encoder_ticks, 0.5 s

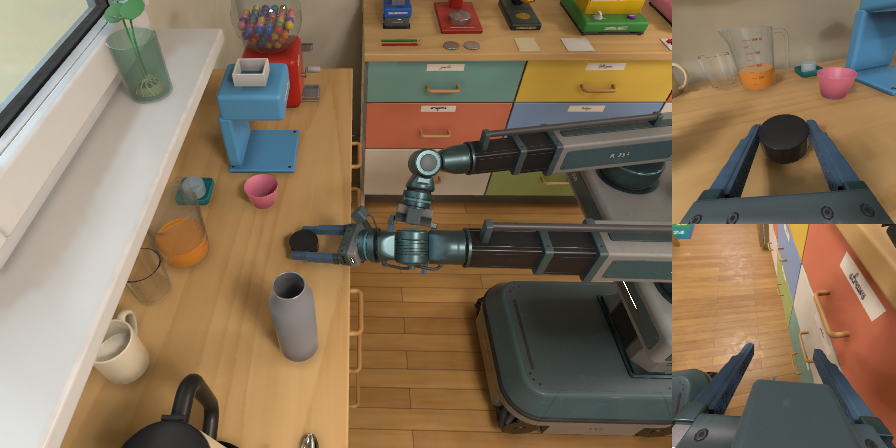R joints -9 57 83 42 -74 -73, 624 81 724, 17 68 -71, 97 -24 0, 80. L joints -1 70 111 41 -21 137, 852 100 827, 93 -25 -28, -26 -96 1, 61. Torso joints 404. Camera 745 703 1573, 4 -66 -75, -100 -3 -2
1941,57,83,2530,1209,1215,80,2038,70,111,2515,1805,3611,61,404

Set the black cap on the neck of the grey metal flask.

1946,56,82,2544,1210,1208,80,2038,69,110,2537,1813,3590,51,460
